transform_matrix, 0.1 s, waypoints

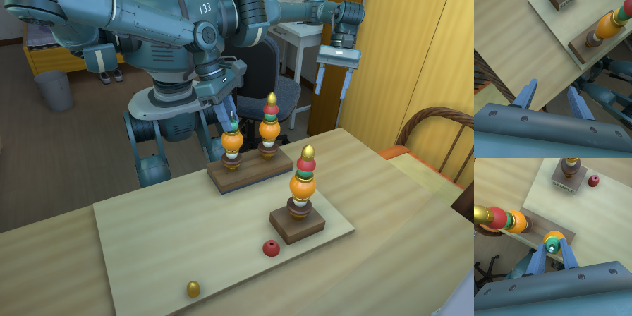R 334 30 973, 27 21 -94, 64 -77 1, 28. L 306 357 969, 27 -32 -91, -77 -64 0, 60. Base. Camera 958 -255 1404, -71 34 -62, 44 90 0
right matrix: 0.723 0.636 0.270 0.334 0.599 -0.771 0.214 0.030 0.345 0.007 -0.939 0.973; gripper: 0.028
left matrix: 0.581 -0.768 0.270 0.306 -0.696 -0.641 -0.324 0.357 0.422 0.001 -0.907 0.969; gripper: 0.060
base: 0.000 0.000 0.000

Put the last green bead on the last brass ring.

right matrix: 0.722 0.637 0.270 0.334 0.600 -0.771 0.214 0.030 0.344 0.007 -0.939 0.974; gripper: 0.038
left matrix: 0.580 -0.769 0.269 0.306 -0.698 -0.639 -0.323 0.356 0.420 -0.001 -0.908 0.969
